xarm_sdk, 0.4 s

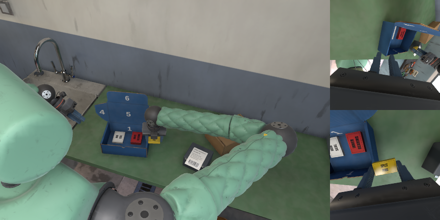R 661 -92 119, 17 4 -98, 27 -96 0, 59. L 624 285 173, 12 -63 -76, 14 -75 65, 22. Base. Camera -113 -320 1111, 70 16 -70, 27 -96 4
right.set_servo_cartesian([660.7, -91.8, 119.2, 179.8, -10.0, 15.5])
right.set_gripper_position(455)
left.set_servo_cartesian([624.2, 284.6, 173.0, 139.8, 0.0, 10.8])
left.set_gripper_position(168)
base.move(0.0, 0.0, 0.0)

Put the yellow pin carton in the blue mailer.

right.set_servo_cartesian([656.7, 6.7, 89.9, 179.7, -9.7, 11.5])
right.set_gripper_position(438)
left.set_servo_cartesian([624.4, 285.7, 173.1, 139.8, 0.0, 10.8])
base.move(0.1, 0.0, 0.0)
